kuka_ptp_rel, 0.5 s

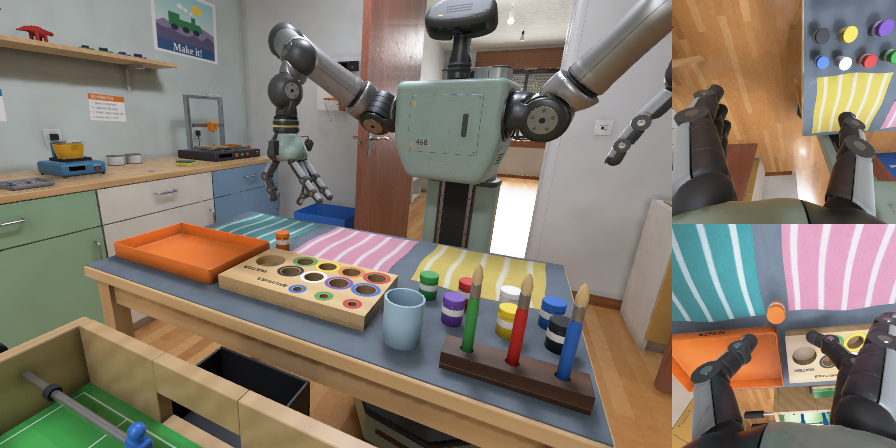R joints 131 34 -129 107 -67 28 58, 520 -214 137, 0 1 -100, -15 99 1, 57, tips 0 -41 145, 23 100 132, 0 34 146, -23 100 132. L joints -12 140 12 98 -75 47 -154, 463 454 277, 0 0 -100, 0 -100 0, 126, tips 0 76 145, 23 -74 147, 0 -74 147, -23 -74 147. Torso joints 620. Base. Camera 1112 361 318, -77 -56 -29, -59 80 2

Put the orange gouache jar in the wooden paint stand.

R: PTP_REL {A1 -5.12, A2 2.19, A3 2.21, A4 0.51, A5 -0.92, A6 -4.81, A7 -0.60}
R: GRIP(57.8)
R: SET_index({index_x 0.0, index_y 0.2, index_z 1.5})
R: SET_ring({ring_x 0.0, ring_y 0.2, ring_z 1.5})
L: PTP_REL {A1 0.07, A2 0.03, A3 0.00, A4 0.01, A5 -0.05, A6 0.05, A7 -0.02}
